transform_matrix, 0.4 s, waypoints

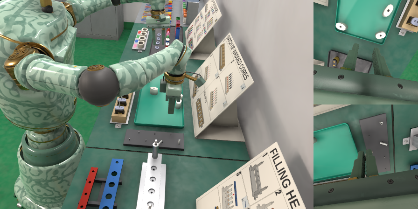R 547 -245 128, 0 -1 -100, -14 -99 1, 5. L 543 233 170, 7 -12 -99, -99 8 -8, 30. Base. Camera 411 -941 678, 10 79 -60, 100 -8 5
right matrix: 0.989 -0.145 0.000 0.547 -0.145 -0.989 -0.008 -0.245 0.002 0.008 -1.000 0.128; gripper: 0.005
left matrix: -0.090 -0.993 0.074 0.543 -0.990 0.081 -0.118 0.233 0.111 -0.083 -0.990 0.170; gripper: 0.030
base: 0.000 0.000 0.000

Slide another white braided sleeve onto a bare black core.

right matrix: 0.989 -0.145 -0.007 0.457 -0.145 -0.989 -0.009 -0.137 -0.005 0.010 -1.000 0.151; gripper: 0.006
left matrix: -0.090 -0.993 0.074 0.542 -0.990 0.081 -0.119 0.233 0.112 -0.084 -0.990 0.170
